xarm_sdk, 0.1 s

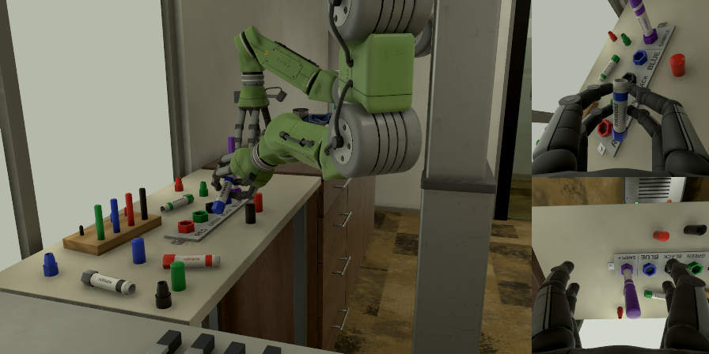R 377 -261 157, 0 0 -100, 0 100 0, 126, tips 18 -74 147, 18 74 147, -18 74 147, -18 -74 147. L 362 -43 99, 72 -44 -53, -69 -43 -58, 17, tips 18 16 146, 18 -16 146, -18 -16 146, -18 16 146. Base. Camera -81 947 398, 32 -91 -25, -94 -33 -2
right.set_servo_cartesian([376.8, -260.7, 157.1, 180.0, 0.0, -180.0])
right.set_gripper_position(850)
right.move_thumb(18.4, -73.8, 146.7)
right.move_index(18.4, 73.6, 146.7)
right.move_middle(-18.4, 73.6, 146.7)
right.move_ring(-18.4, -73.6, 146.7)
left.set_servo_cartesian([362.5, -43.3, 98.7, -132.4, -37.7, -92.2])
left.set_gripper_position(112)
left.move_thumb(18.4, 16.1, 145.8)
left.move_index(18.4, -16.5, 146.0)
left.move_middle(-18.4, -16.3, 146.0)
left.move_ring(-18.4, 16.4, 145.6)
base.move(0.0, 0.0, 0.0)

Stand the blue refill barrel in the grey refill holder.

right.set_servo_cartesian([376.8, -261.3, 156.9, 180.0, -0.1, -180.0])
left.set_servo_cartesian([373.8, -65.0, 105.4, -122.1, -52.4, -102.6])
left.set_gripper_position(12)
left.move_thumb(18.4, 8.0, 143.0)
left.move_index(18.4, -3.7, 141.3)
left.move_middle(-18.4, -3.6, 141.3)
left.move_ring(-18.4, 4.1, 141.1)
base.move(0.2, -0.1, 0.0)
